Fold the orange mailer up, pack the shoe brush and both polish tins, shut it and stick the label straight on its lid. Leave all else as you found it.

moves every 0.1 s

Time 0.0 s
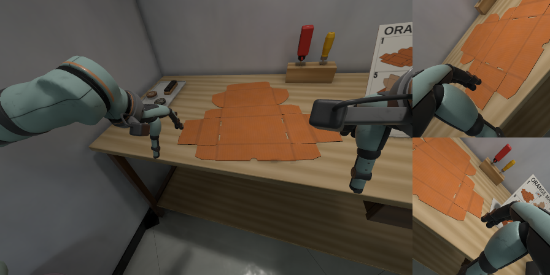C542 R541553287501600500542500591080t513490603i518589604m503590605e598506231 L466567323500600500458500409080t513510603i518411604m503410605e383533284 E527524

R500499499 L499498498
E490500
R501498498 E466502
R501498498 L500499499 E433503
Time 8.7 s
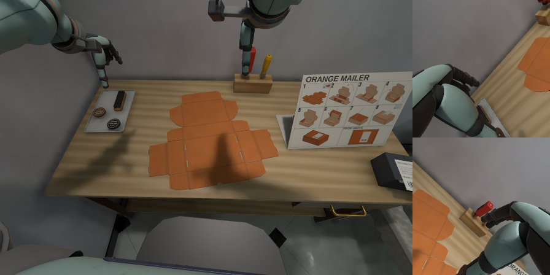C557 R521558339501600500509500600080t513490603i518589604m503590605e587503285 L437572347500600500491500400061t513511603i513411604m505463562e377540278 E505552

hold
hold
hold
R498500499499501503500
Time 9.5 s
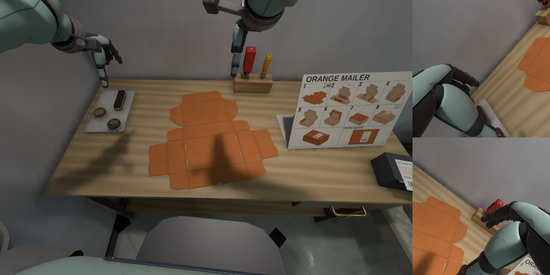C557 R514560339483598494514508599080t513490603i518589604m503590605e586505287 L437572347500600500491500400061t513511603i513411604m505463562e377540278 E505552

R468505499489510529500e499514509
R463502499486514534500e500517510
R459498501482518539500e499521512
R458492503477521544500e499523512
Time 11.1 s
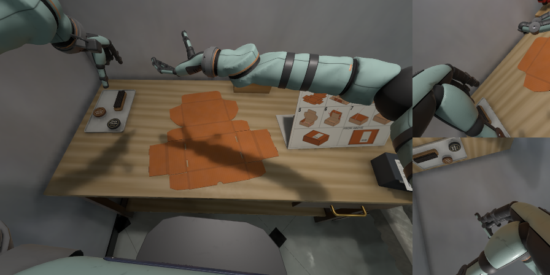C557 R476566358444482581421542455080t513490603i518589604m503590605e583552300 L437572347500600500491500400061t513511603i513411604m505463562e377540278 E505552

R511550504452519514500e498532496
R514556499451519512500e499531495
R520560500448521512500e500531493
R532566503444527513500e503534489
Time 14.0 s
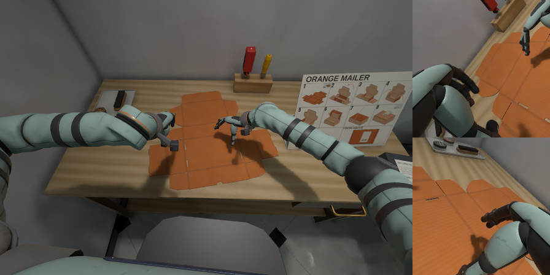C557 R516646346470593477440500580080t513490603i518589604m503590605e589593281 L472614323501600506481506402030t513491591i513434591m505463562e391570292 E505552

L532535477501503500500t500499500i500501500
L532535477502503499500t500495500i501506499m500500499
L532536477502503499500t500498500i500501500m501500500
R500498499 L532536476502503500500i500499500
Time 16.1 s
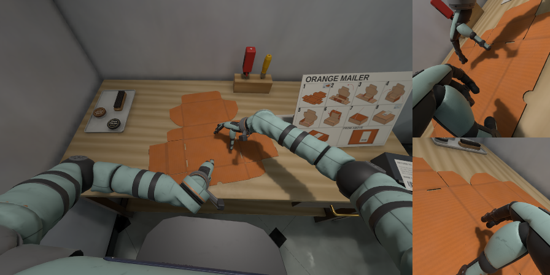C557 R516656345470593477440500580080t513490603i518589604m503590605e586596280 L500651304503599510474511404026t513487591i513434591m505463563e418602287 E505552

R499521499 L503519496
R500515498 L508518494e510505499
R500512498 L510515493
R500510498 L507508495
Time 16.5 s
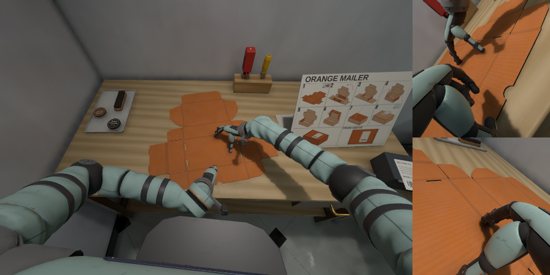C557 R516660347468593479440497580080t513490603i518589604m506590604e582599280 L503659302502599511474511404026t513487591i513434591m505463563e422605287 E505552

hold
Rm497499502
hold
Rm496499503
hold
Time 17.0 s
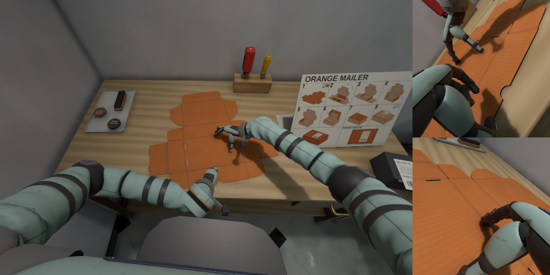C557 R516661347468593481440496580080t513489603i518589604m506590604e582600280 L503659302503599510473511404026t513487591i513434591m505463563e422606287 E505552

Rm495499503
L499499501
hold
Rm494499502
hold
Rm493500502
R499510498 L500504501
R499513498m493500502 L500513502
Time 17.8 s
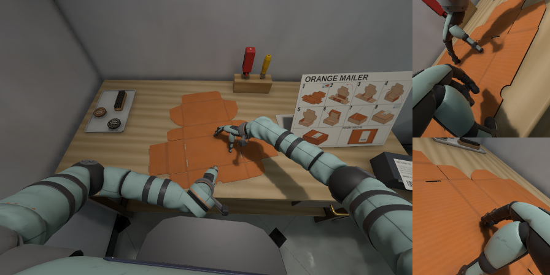C557 R516660347468593481440495580080t513489603i518589604m505589605e582600280 L503660303503599511473511404026t513487591i513434591m505463563e422606287 E505552

R499514498m492500502 L499515503
L498508505
Rm491500502 L498502507
L498500508
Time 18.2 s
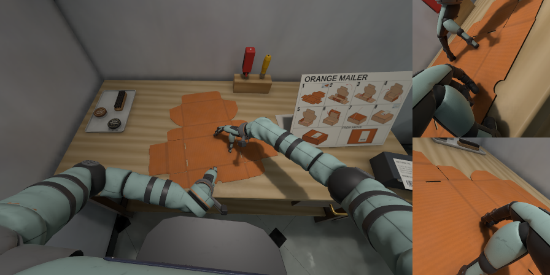C557 R516661348467593482440494580080t513489603i518589604m505589605e582600280 L503664305503599511473511404026t513487591i513434591m505463563e423606287 E505552

L498500508
Rm490501502 L499500507
L499500506e500496505
hold
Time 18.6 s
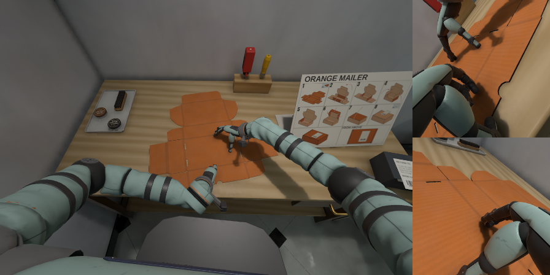C557 R515660348467593482440494580080t513489603i518589604m504589605e582600280 L502664307503599511473511404026t513487591i513434591m505463563e423605289 E505552

hold
Rm490501501
hold
Lt500499499
Rm490502501
L500501504
Rt500501500m489502501
R500514499 Lt500499500
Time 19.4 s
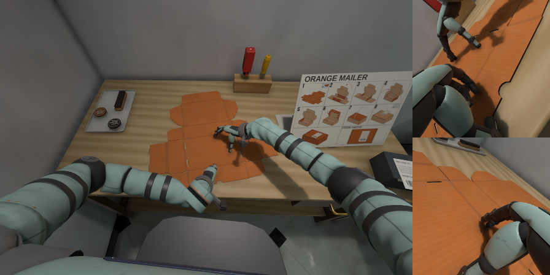C557 R515660348467593482440494580080t512489603i518589604m504590605e582600280 L503664307503599511473511404026t514487590i513434591m505463563e423604290 E505552

hold
hold
L499500505t501499500
L499500506t500499500
hold
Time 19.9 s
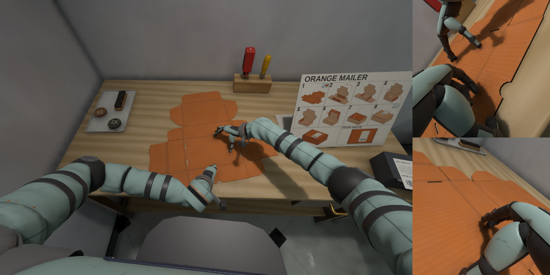C557 R515660348467593482440494580080t512489603i518589604m503590605e582600280 L502664308503599511473511404027t515488591i513434591m505463563e423604290 E505552

Rt501501500
hold
Lt498497499
Rt501502500
hold
Rt501503501m491501502
Rt501504502 L499501505
Rt500505502 L499501507t498496498
Rt500505501
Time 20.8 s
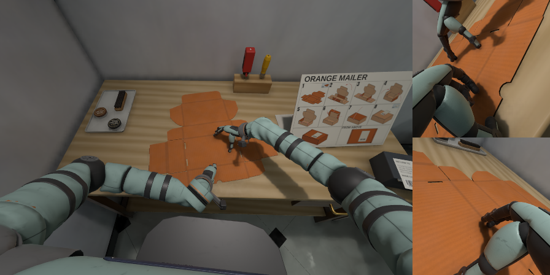C557 R516660348467593482440494580080t514491604i518589604m502592606e582600281 L502664308503599510473511404026t514488591i513434591m505463563e423604290 E505552

Rm492498501 L499501507t499496498
Rm494496501
Rt498503500m494495501
Rt498501499m495494501
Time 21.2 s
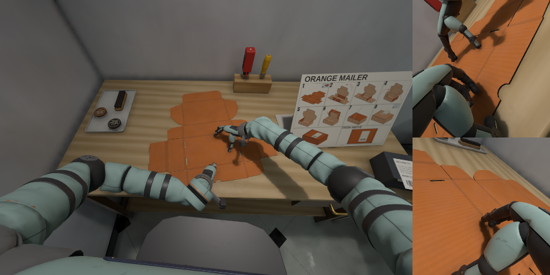C557 R516661348468593481440495580080t515493604i518589604m501595605e582600281 L502664309503599511473511404025t514487590i513434591m505463563e423604290 E505552

Rm495493502 Lt500498499
Rt498502500m496492502
Rt497503501m496491503 Lt501498499
Rm497490503
Rm497490503 L500500506t501498499
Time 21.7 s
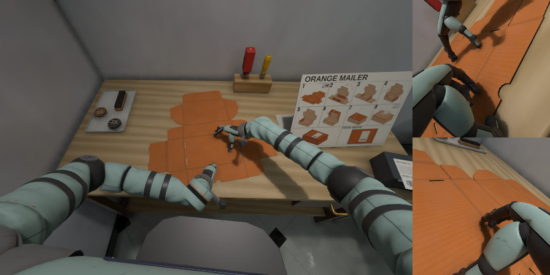C557 R516661348468593481440496580080t515491603i518589604m501594604e582600281 L502664308503599510473511404025t515487590i513434591m505463563e423604290 E505552

Rm497489503
Rt496504500m498489503
Rm498488503
Rm498487504 Lt501497498
Rt495504501
Rm498486504
Rm498485504
Rt494504500
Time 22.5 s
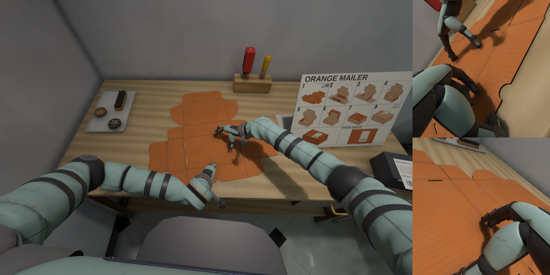C557 R516661348468593482441495580080t515491603i518589604m502593605e582600281 L502664309503599510473511404026t518487590i513434591m505463563e423604290 E505552

Rm499484503 L501498506
L500494507t499498499
Rt493505500m499483503 L500489508502500499500
Rm499482503 L500486508505500499500t497497498
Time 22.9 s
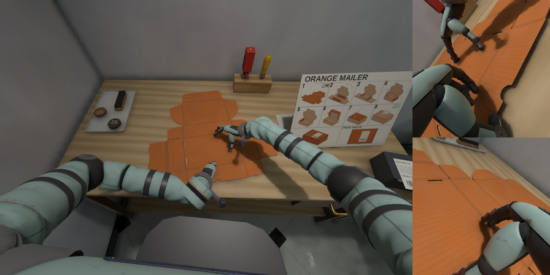C557 R516661348468593482441495581080t515491603i518589604m503593605e582600281 L502662309503599511473512404027t519489591i513434591m505463563e422603290 E505552

L499483508508500498500e496497501
Rm499481503 L498481509510500497500e495497501
Rt492504500m499480503 L498487509507500498500t496496497e497498501
L500496503t498501500
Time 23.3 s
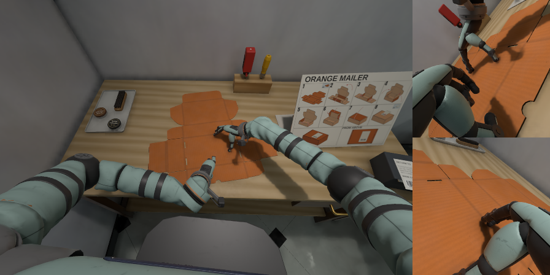C557 R516661348468593481441496581080t514491603i518589604m504592604e582600280 L502655312506597523474524406023t516485589i513434591m505463563e420602290 E505552

Rm498481503 L500498501501500500500t498502501
Rm498480504 L500499500
Rt491505501
Lt499501501
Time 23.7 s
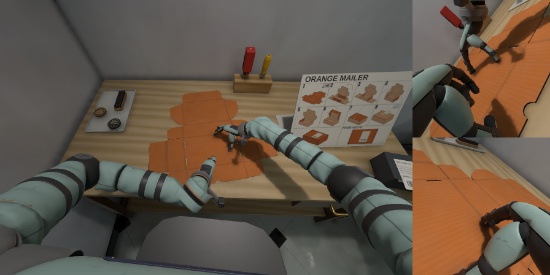C557 R516660348467593482441495581080t514491603i518589604m504591605e582600280 L502655312506597524474525407025t514486590i513434591m505463563e420602290 E505552

Rm498480503
Rm498480503
Rt491504499 L500499500
Rm498479503
L500500500
hold
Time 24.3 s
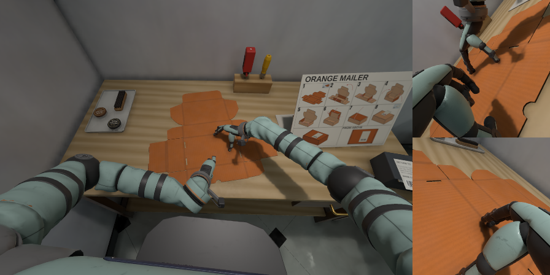C557 R516660348467593482441495581080t512492603i518589604m503591605e582600280 L502655311506597524474525407026t513487591i513434591m505463563e420603290 E505552

Rt492505500
Rm498478502
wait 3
Rt493505500
Rm498478502
hold
Rm499477502 L501502496497500501500
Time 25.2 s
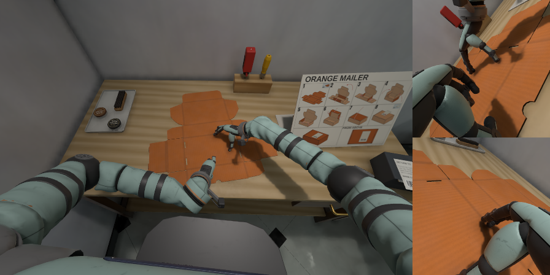C557 R516660348468593481441496581080t512491603i518589604m503591605e582600280 L502655311506597523474524407026t513487591i513434591m505463563e420603289 E505552

L501509483491501502500
Rt494505500 L501515478488502503500
L500519488492501503500e504502499
Rm498477502 L499518499e504500502
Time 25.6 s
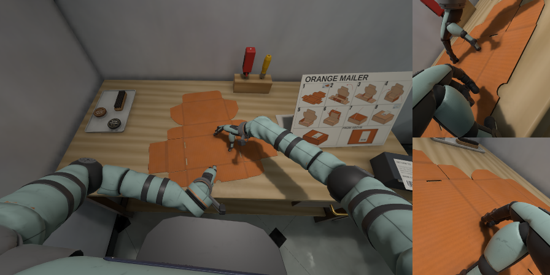C557 R516661348468593481441496581080t512491603i518589604m504591605e582600280 L502662304503599511472511405026t513487591i513434591m505463563e422605288 E505552

L499511504499500500500
Rm498476502 L500504505
L499500506
L499500507
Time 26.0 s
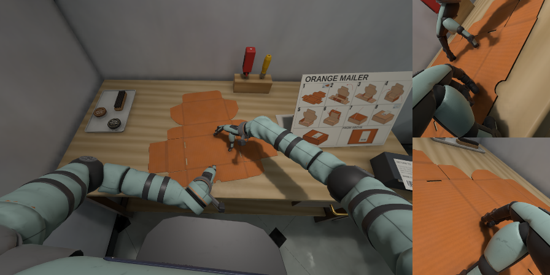C557 R516660348468593481441496581080t512491602i518589604m503591605e582600280 L502664306503599510472511405025t513487590i513434591m505463563e422604289 E505552

L499500507
Rt495505501 L499500506
Rm498475502
hold
hold
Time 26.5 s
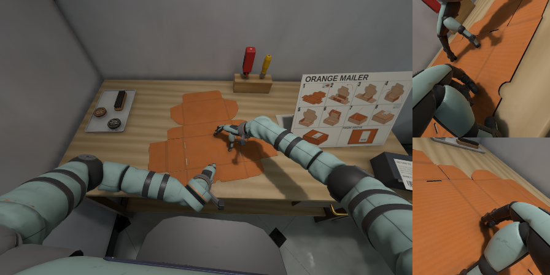C557 R516660348468593481441495580080t512491603i518589604m503590605e582600280 L502664308503599510472511405026t514487591i513434591m505463563e422603289 E505552

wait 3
Rt496504500 L499501503t499499500
Rm499475501 L499501505
hold
Rm499474501
hold
Rt497504500 Lt498497499
Rm499473501
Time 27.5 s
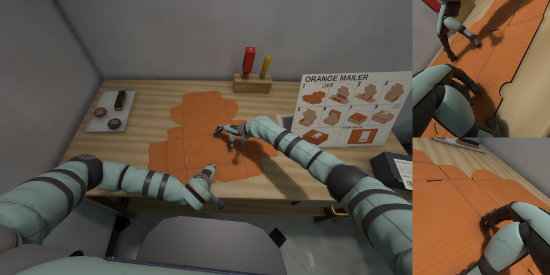C557 R516660348468593481441496580080t512491602i518589604m503591605e582600281 L502664308503599510472510405027t514488591i513434591m505463563e422603290 E505552

hold
hold
L500497505
Rm499472502 L500493505
L499488506503500499500t497496499
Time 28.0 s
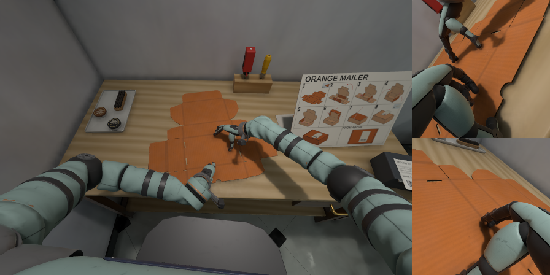C557 R516660348468593481441496580080t513491602i518589604m503591605e582600280 L501662308503599510472511405027t515489592i513434591m505463563e421603290 E505552

L499484506506500498500
L499482507509500498500t497495497e496497501
Rt497504500m499471501 L499482508510500498500t497494497e496497502
L499489505506500498500t499498499
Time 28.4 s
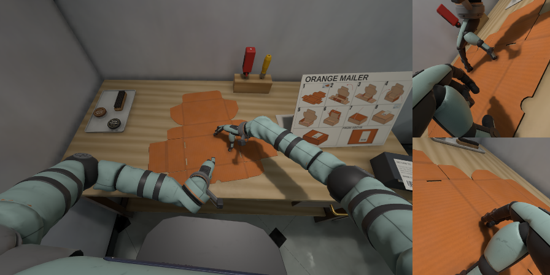C557 R516660348468593481441495580080t513491602i518589604m504590605e582600280 L501655311506597522472523407023t512484589i513434591m505463563e420602290 E505552

L500496501t501502501
Rt497504501
L500499500
hold
R501513493m498472501
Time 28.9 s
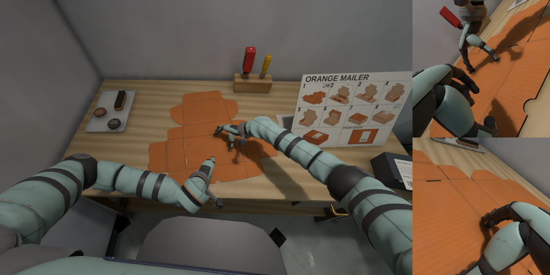C557 R516660348468593481441495580080t513491602i518589604m504590605e582600280 L501655311507597523473524407025t513487590i513434591m505463563e419602289 E505552

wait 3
Rm498472502
hold
L501501498499500500500
L502507487493500502500
Rt498503500 L503514478488500504500
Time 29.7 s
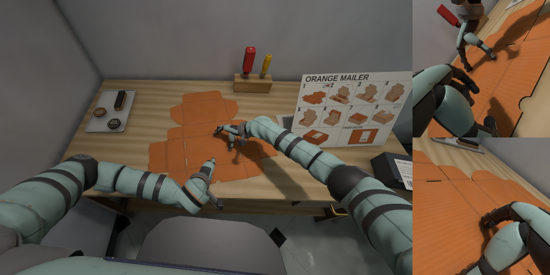C557 R516660348468593482441495580080t513492603i518589604m503590605e582600280 L501656308506598519472520406025t513487590i513434591m505463563e420603288 E505552

L503518485491501503500e507505497
L501519496496500501500e505501501
L499513502e503499501
L500505505499500500500e501498502
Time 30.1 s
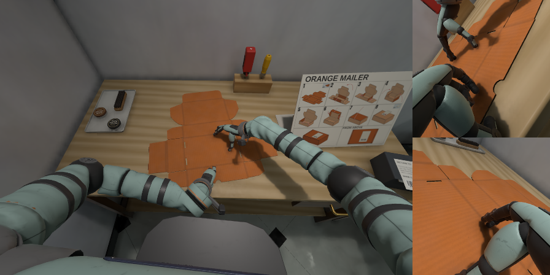C557 R515660348467593482440495580080t513492602i518589604m503590605e582600280 L502664304503599511472511405025t513487590i513434591m505463563e422604288 E505552

L500500506
Rm499472501 L499500506
L499500506
L499500506
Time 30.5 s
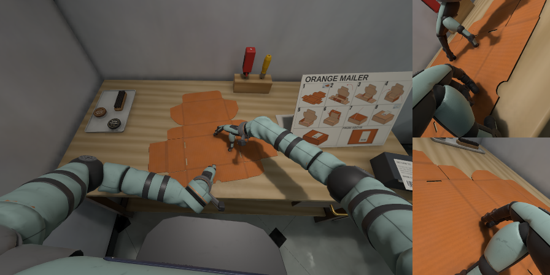C557 R516660348468593482441495580080t513492602i518589604m504590605e582600280 L502664307503599510472510405025t513487590i513434591m505463563e422603289 E505552

hold
Rm498471500 L499500502
hold
hold
Lt499500500
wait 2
L499500503
L499500504
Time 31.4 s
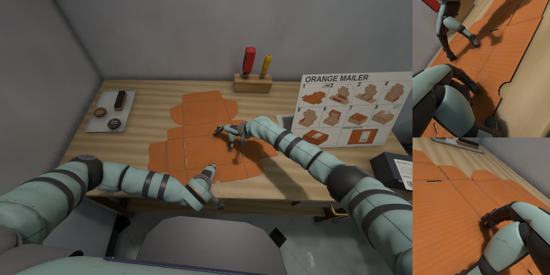C557 R516660348468593482440495580080t513492602i518589604m503590605e582600280 L502664308503599510472510405026t514488591i513434591m505463563e422603289 E505552

L499500504t498499500
hold
Lt497498500
hold
Lt497497499
Rt499503500 L499501503
Lt497496499
L499501504
Rm499471500 L499501506
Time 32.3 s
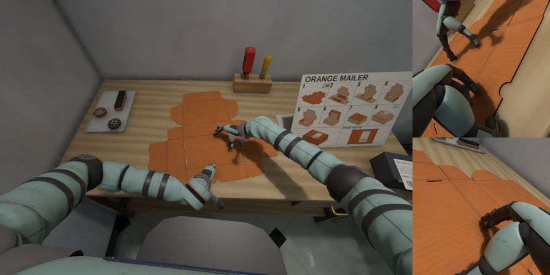C557 R516660348468593482440495580080t513492602i518589604m503590605e581600280 L502664308503600509472510405027t514488591i513434591m505463563e422603290 E505552

L499500507
Lt497496499
L499501506t497495499
hold
Lt497494498
hold
Rm500470500 Lt496493498
L499501506
L499499506t495493498
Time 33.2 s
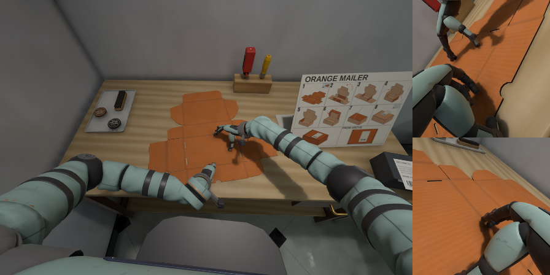C557 R516661348468593481440495580080t513492602i518589604m503591605e581600281 L501664308503600509472510405027t515489591i513434591m505463563e422603290 E505552

R501515494 L499496506
Rm499469500 L499492507502500500500t495492497
L499486507505500499500
L498482509508500498500e495496503
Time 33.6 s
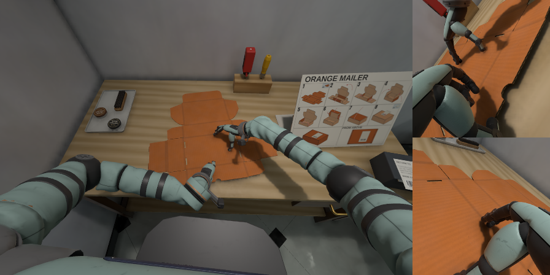C557 R516661349468593482440495580080t513492602i518589604m503590605e581600281 L501660309504599514472514405027t515489592i513434591m505463563e421603290 E505552

L498481510510500497500t496491495
L499484510509500498500
L500492509505500499500
L500498507t497494496
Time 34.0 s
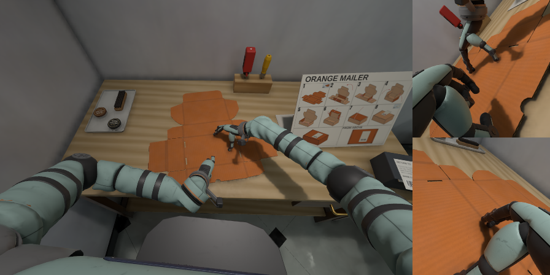C557 R516660348468593482441495580080t514492602i518589604m504590605e581600280 L501655311507597523473524407019t511481588i513434591m505463563e419602289 E505552

Lt502503501
Rm499469500 Lt503506503
hold
hold
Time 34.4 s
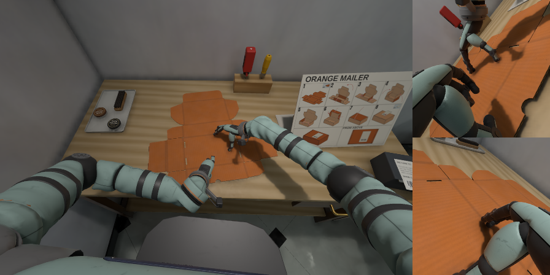C557 R516660348468593482441495580080t514492602i518589604m504590605e582600280 L501655311507597523473524407025t514486590i513434591m505463563e419602289 E505552

L500499499t500501501
Rt497503501 Lt499501500
hold
Rt496503501
R501515492m498470500
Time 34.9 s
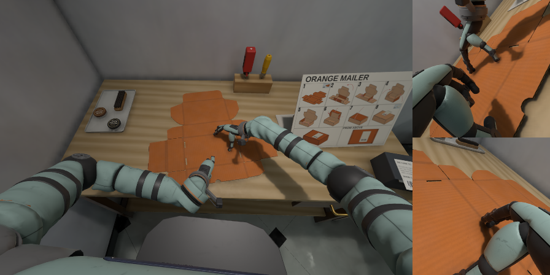C557 R516660348467593482441495580080t514491603i518589604m504589605e582600280 L501655311507597523473524407026t513487590i513434591m505463563e419602289 E505552

Rt496504500
hold
Rm498470501
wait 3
Rm499470501
L500500499
L501505489495501502500
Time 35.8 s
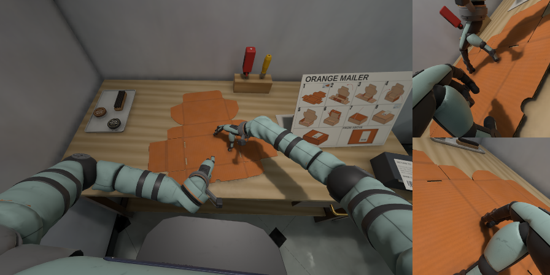C557 R515660348467593482441495580080t514492602i518589604m504590605e581600280 L501655311507597523473524407026t513487590i513434591m505463563e419602289 E505552

L503511477489501504500e505505496
L502516481493501502500
L501519493502501499500
L499514502
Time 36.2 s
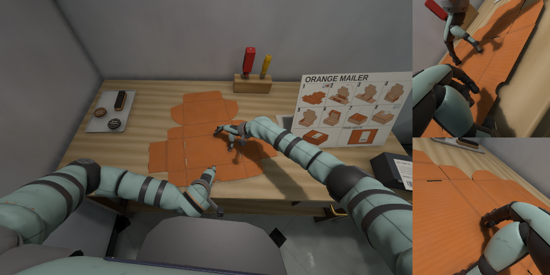C557 R515661348467593482441495580080t514492602i518589604m504590605e581600280 L502662304505599516471517406026t513487590i513434591m505463563e421605287 E505552

L498506506
L499501509
Rm498471501 L499499510t501500500
L499499509
